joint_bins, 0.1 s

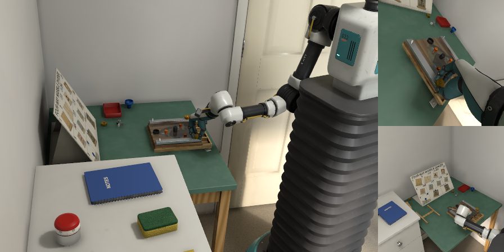R joints 9 3 83 -33 -83 79, 429 -350 61, 0 0 -100, 22 -98 0, 13, tips 12 32 123, 26 59 125, 2 62 124, -10 43 56, -22 41 51. Torso joints 453. Base. Camera 1251 977 978, -44 -75 -49, -88 48 6

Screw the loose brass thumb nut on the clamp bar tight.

133 127 122 126 120 142 1 128 128 128 128 127 127 128 129 129 128 128 128 128 128 128 128 128 128 128
